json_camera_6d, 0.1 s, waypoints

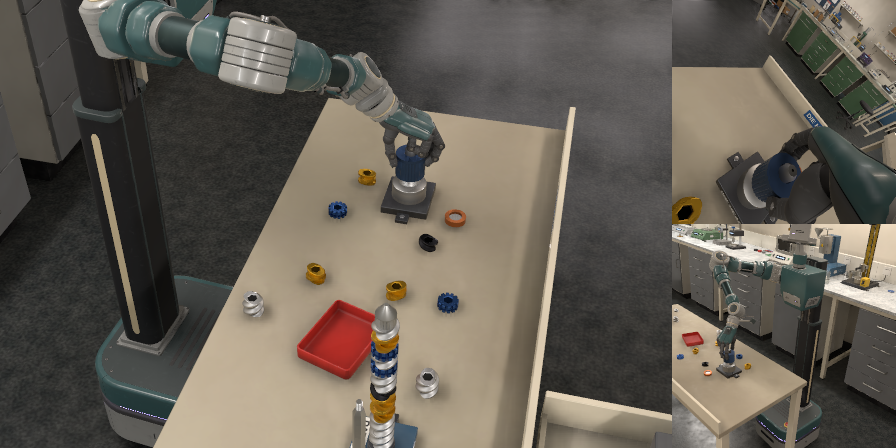R 140 -123 1742, 2 76 65, 99 -12 10, 47, tips 14 15 124, 23 78 126, 5 77 125, -10 43 56, -22 42 51. Base. Camera 1919, -1 -76 -65
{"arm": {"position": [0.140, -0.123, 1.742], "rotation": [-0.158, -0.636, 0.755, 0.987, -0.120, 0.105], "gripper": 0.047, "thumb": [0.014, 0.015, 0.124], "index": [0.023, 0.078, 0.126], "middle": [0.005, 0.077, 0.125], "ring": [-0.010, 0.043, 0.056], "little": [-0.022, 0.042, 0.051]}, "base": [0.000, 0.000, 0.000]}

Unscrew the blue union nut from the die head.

{"arm": {"position": [0.139, -0.125, 1.744], "rotation": [-0.129, -0.646, 0.753, 0.991, -0.103, 0.081], "gripper": 0.033, "thumb": [0.015, 0.020, 0.124], "index": [0.023, 0.076, 0.125], "middle": [0.005, 0.075, 0.125], "ring": [-0.010, 0.043, 0.056], "little": [-0.021, 0.040, 0.052]}, "base": [0.000, 0.000, 0.000]}
